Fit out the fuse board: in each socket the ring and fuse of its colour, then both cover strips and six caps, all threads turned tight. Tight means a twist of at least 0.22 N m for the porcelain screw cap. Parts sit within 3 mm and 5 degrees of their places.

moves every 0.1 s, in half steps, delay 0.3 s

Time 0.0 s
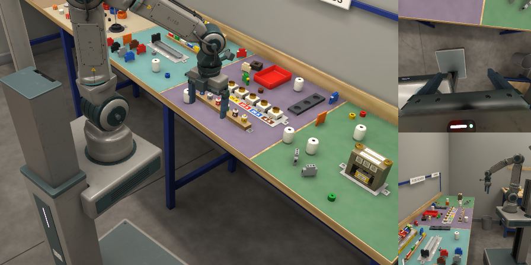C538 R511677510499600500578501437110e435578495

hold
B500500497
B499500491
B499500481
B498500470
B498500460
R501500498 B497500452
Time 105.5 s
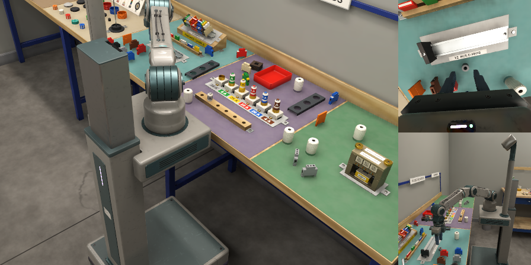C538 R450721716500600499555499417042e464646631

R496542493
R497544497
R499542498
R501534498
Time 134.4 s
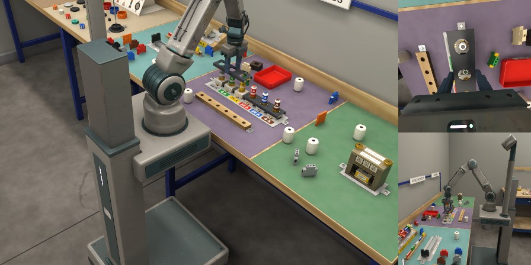C538 R541713635500600500576500565051e519595574

R500548500
R500534500
R500524500
R500512500
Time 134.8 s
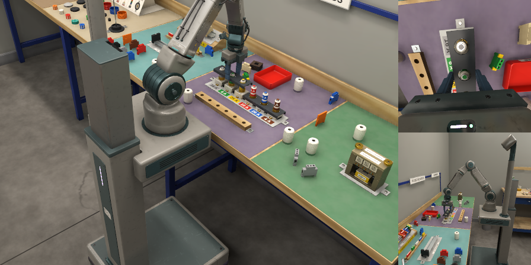C538 R542724635500600500576500565051e523600579

hold
hold
R500500500
R500502500
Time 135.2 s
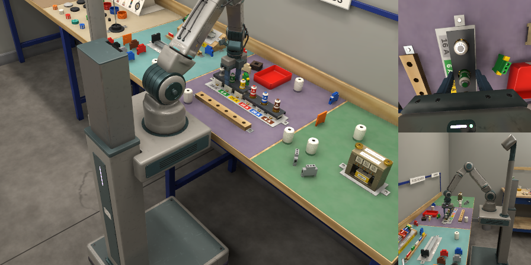C538 R542727635500600500576500565051e524601581

R500506500
R500508500
R500510500
R500512500
R500512500
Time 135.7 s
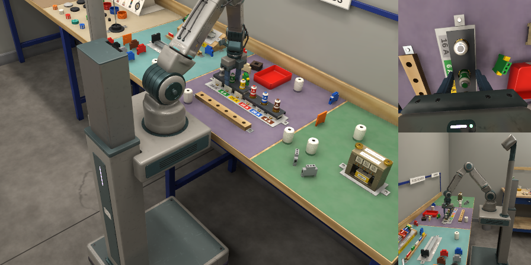C538 R542728635500600500576500565051e525602582

R500512500
R500510500
R500510500
R500510500
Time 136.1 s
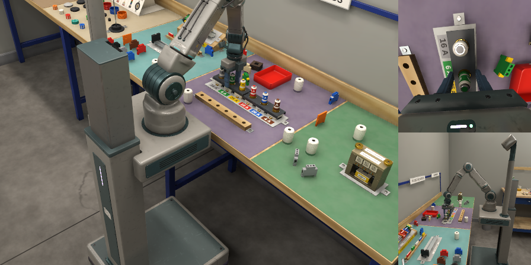C538 R542731635500600500576500565051e526603583

hold
R500500500500500500500
hold
hold
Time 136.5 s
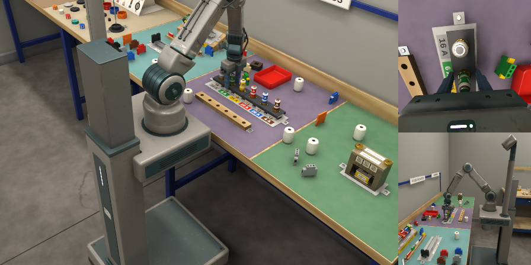C538 R542731635500600500576500565051e526604583

hold
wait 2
R500500500500500500511
hold
hold
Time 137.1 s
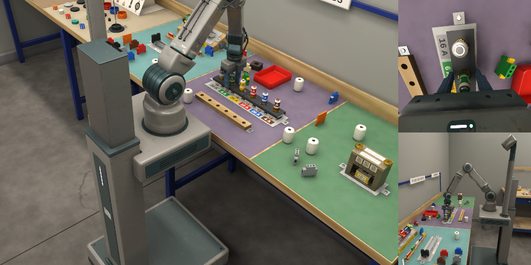C538 R542731635500600500576500565051e526604583

R500482500
R500452500
R507422491502500501500
R515406477
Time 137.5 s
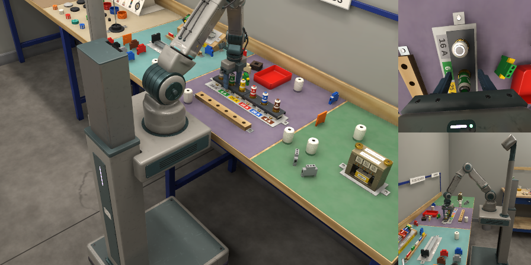C538 R542731635500600499576500565062e525603583

R534420447500496500500
R556456414500492500500
R570486393500492500500
R574498386500494500500
